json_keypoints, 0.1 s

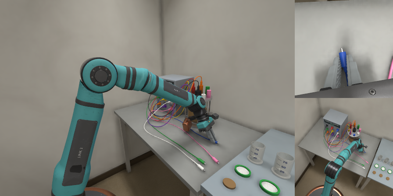R 820 83 767, 27 -42 -87, -84 -54 0, 12. Base. Camera 345 -469 1251, 19 93 -31, 97 -22 -7
{"arm": {"points": [788.0, 133.6, 870.5, 833.8, 91.6, 766.6, 806.6, 74.2, 766.7]}, "base": [0.0, 0.0, 0.000]}

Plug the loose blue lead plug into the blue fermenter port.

{"arm": {"points": [784.3, 132.2, 879.8, 825.1, 86.9, 776.0, 808.2, 76.2, 776.0]}, "base": [0.1, 0.1, 0.000]}
